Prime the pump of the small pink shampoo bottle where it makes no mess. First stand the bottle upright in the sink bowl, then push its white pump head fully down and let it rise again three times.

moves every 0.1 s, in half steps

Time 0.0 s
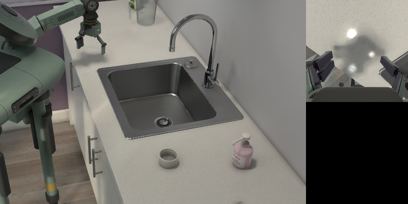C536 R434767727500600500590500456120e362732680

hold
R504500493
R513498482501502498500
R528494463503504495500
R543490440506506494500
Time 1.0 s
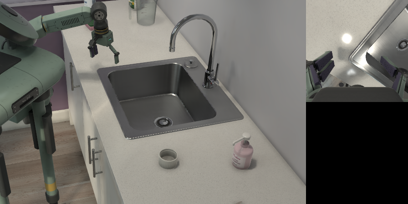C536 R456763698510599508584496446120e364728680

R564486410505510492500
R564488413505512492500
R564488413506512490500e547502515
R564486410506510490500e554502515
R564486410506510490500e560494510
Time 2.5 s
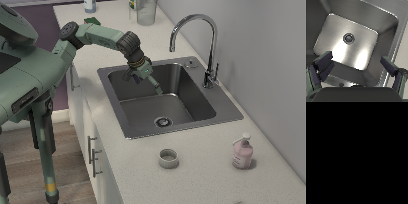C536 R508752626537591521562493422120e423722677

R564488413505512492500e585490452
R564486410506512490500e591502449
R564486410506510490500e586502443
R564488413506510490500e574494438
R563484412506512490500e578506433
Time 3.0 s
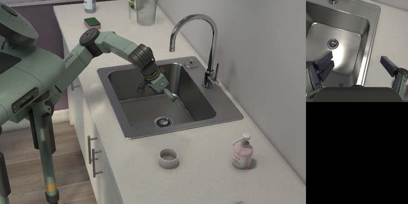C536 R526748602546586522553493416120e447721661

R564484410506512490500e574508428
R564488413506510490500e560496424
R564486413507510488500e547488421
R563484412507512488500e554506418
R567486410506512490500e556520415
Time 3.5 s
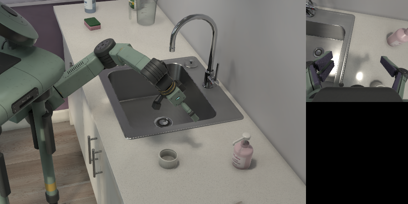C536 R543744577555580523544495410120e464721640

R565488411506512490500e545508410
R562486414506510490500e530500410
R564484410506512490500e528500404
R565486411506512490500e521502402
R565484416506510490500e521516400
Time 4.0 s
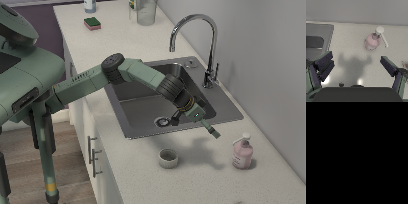C536 R560741553563575522535498406120e473723613

R559486421506510490500e518526400
R545492441505508492500
R532494461504506493500
R518494483
R509498494
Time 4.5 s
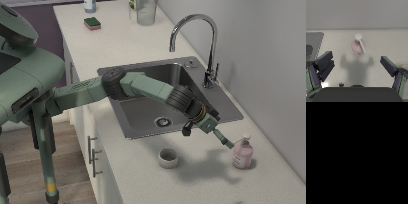C536 R569739541567571522530501405120e475727594

hold
hold
hold
hold
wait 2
R501500503
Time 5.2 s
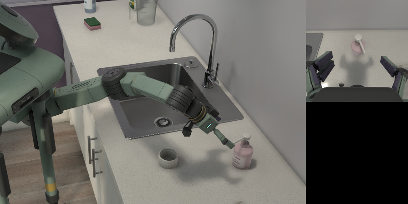C536 R569739541567571522530500405120e475727594

hold
hold
R503500499
R510508499500498500500
R519520500500494500500
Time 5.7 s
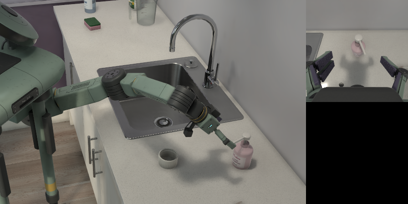C536 R571740541567571522532500405120e476727593

R533536500500490500500
R548550502500486500468
R555558506501486498500
R554558513499490497500
R545548514
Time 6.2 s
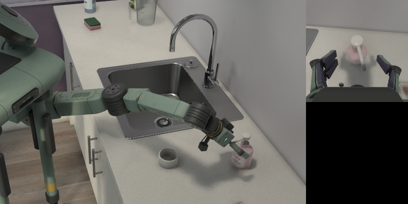C536 R584754543564571529542500409101e476735580

R538540515
R529530511
R520522510
hold
R502502501
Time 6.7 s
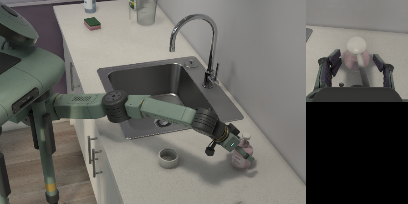C536 R589760545565571529541500409088e476739576

R502500501500500500476
hold
hold
hold
hold
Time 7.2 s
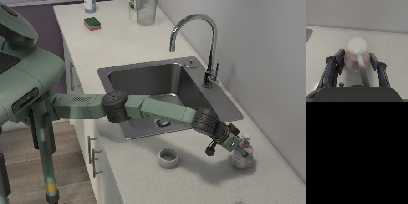C536 R589760546565571529541500409066e476740575

hold
hold
R498500499500500500496
hold
R500500500
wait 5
R501500498
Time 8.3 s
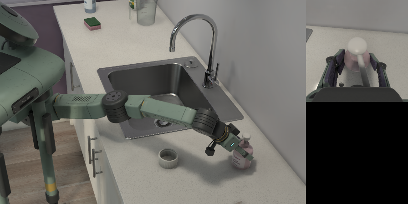C536 R589760545565571529541500409066e476740576

hold
hold
hold
R495488497
R487474494
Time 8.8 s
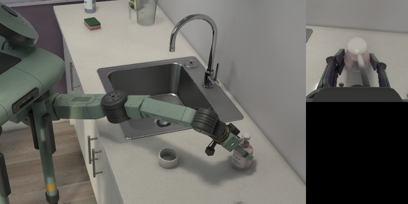C536 R589759545564571529541500409066e476739575

R472450496
R459436505
R454450532
R452474557
R452490581e509486636
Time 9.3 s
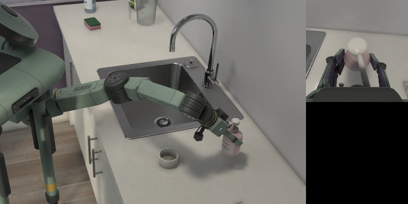C536 R577748552565570529541499409066e477731593

R449496593
R448500597
R447502599
R447502599
R448500597
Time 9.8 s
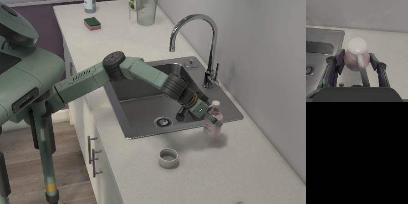C536 R563748578565570529541499409066e473729628

R449500600
R450500598e456508595
R448502597
R448502597
R448504597
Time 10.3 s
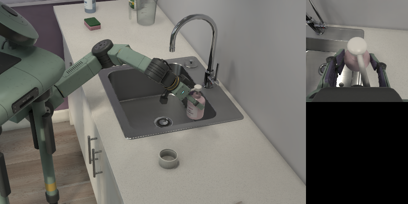C536 R549748604565570529541499409066e459730654

R450510598
R453526589e441528571
R457548584e442544570
R467572564
R478592543
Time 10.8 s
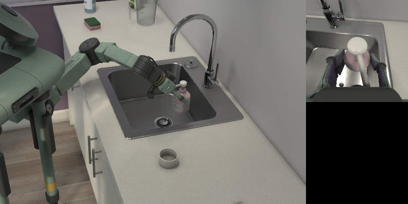C536 R538761625565570529541499409066e443739674

R489602521
R495606508e498556515
R498602503
R500596500
R498576499
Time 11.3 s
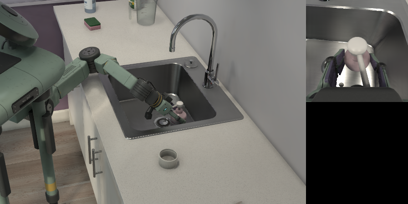C536 R537789627565571529541500409066e440752679

R499550497
R498522499
R498508499
hold
hold
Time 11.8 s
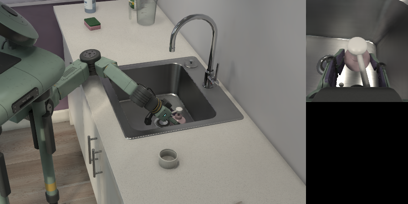C536 R537794627565571529541500409066e440756679

R500508500
R500518500
R500526500
R498532499e503522499
R498528499
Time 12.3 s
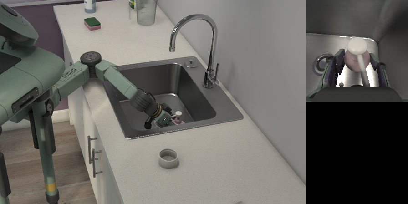C536 R537800627565571529541500409066e441759680

R498522499
R500514500
R500510500
R500512500
hold
hold
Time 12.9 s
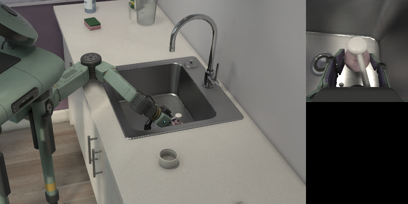C536 R537802627565570529541499409066e441761680

R500508500501500503510
R500502500501500503519
hold
hold
hold
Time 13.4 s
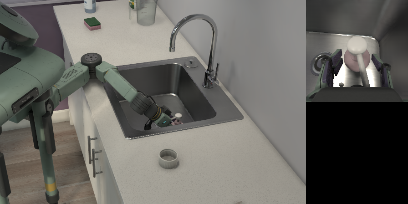C536 R537802627565570529541500409085e441760679

hold
hold
R500498500
R500486500
R500472500499500502460
R500448500496500507460
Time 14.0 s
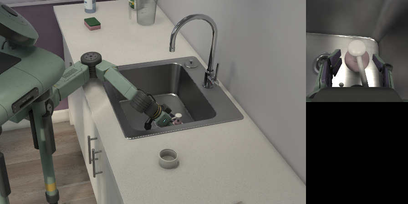C536 R537799627564571529541500409086e441758679

R500430500494500513460e508466491
R499416497491500522460
R498418496487498532460
R499434497485498535460
R502458497484500533460
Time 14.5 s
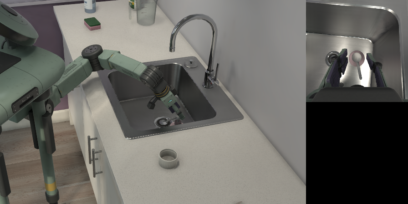C536 R537780627546586522542500409049e445747675

R506482499484500533460
R504498500484500533460
R503504502486500534500
R505504503486500534500e530482467
R503504502485500531500
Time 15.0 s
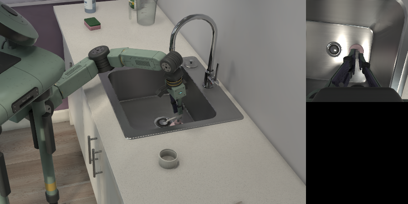C536 R538778627517598508542500409004e454744667

R503502502487500528500e525480468
R502504501492500521500
R502500501495500511500e507484485
R502500501497500505500
hold
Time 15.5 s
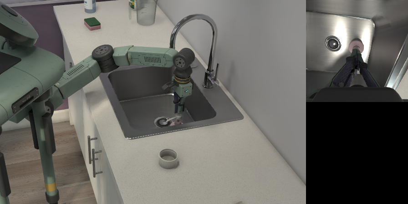C536 R538778627500600500542499409000e458740661

R500502500
hold
hold
hold
R498510499
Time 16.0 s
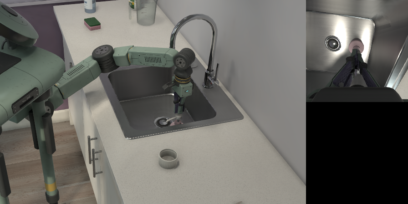C536 R538778627500600500542499409000e458740661

R498522499
R498530499
R500532500
R500528500
R500532500
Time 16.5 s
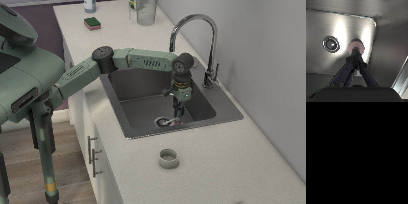C536 R538784627501600500542499409000e458743663

R500534500
R500534500
R500532500
hold
hold
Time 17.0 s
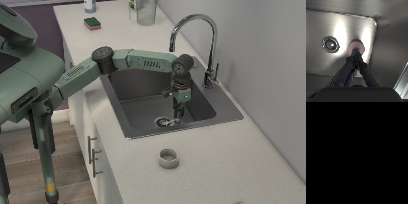C536 R538785627501600500542499409000e457743663

R500534500
R500536500
hold
hold
R500518500
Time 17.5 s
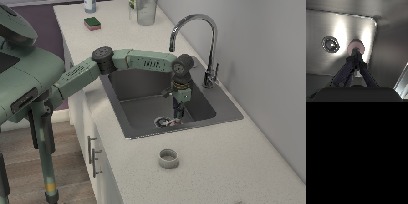C536 R538785627501600500542499409000e457743663

R500498500
R500484500
R499480502
R499482502
R500484500
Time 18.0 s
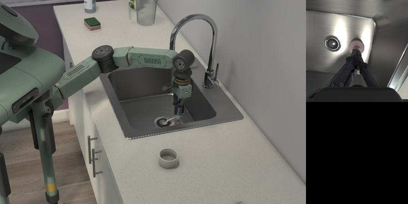C536 R538780627500600500542499409000e458741662

R501498498
R500512500
R500526500
R500532500
R500532500
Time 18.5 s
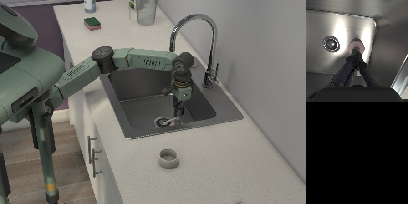C536 R538783627501600500542499409000e457742663

R500534500
R500536500
R500536500
R500534500
hold
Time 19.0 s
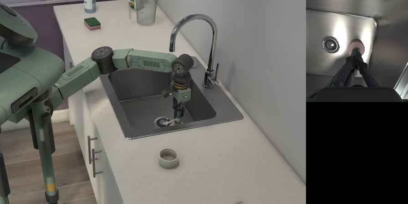C536 R538785627501600500542499409000e457743663

hold
R500516500
R500498500
R500486500
R500480500
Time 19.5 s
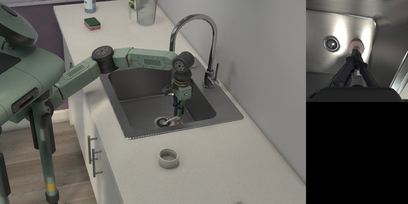C536 R538781627500600500542499409000e458742662

R500480500
R500484500
R500498500
R500514500
R500526500
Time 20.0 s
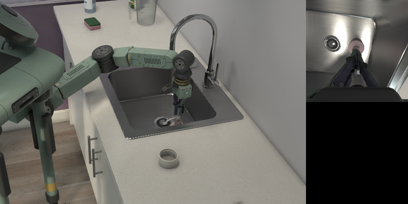C536 R538781627500600500542499409000e458741662

R500532500
R500532500
R500534500
R500536500
R500536500
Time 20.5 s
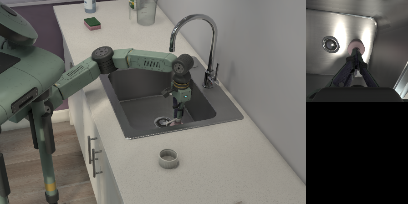C536 R538785627501600500542499409000e457743663

R500534500
hold
hold
R500514500
R500494500
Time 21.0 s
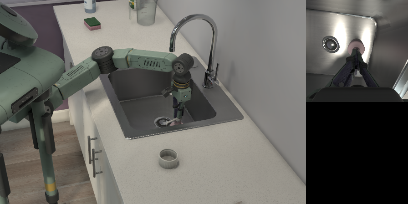C536 R538783627501600500542499409000e457743663

R500486500
R500482500500500500540
R496462500500500500540
R488438497500500500540
R464432489500500500540
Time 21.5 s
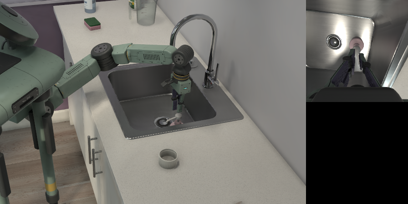C536 R536772626501600500542499409015e457738661

R441436484500500500540
R428442483502500501540
R421444479502500501540
R427450480499500502540
R435456483499500502540
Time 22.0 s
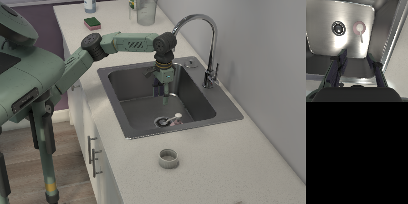C536 R517757621501600500542500409059e447729667

R454468487499500502540
R470480491499500502540
R488492497499500502540
R496498500499502502538
hold
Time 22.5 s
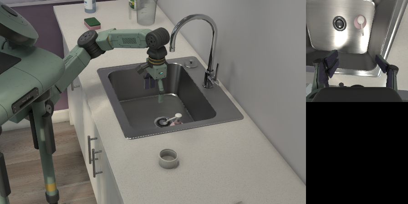C536 R511754620500600500541500409104e443727668

R500502500500500500500
hold
hold
hold
hold
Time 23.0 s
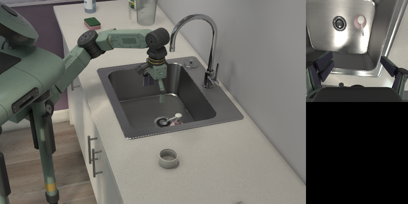C536 R511754620500600500542500409120e443727668

hold
hold
hold
hold
hold
